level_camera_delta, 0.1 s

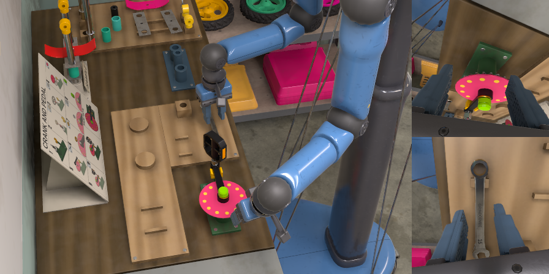R 11 1400 1485, 1 100 0, -92 0 -40, 36. L 96 1344 1069, -19 87 44, -92 0 -39, 70. Base. Camera 2295, -1 71 71, 100 1 0

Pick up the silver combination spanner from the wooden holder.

R496511516501520501500 L500500500 B500500500
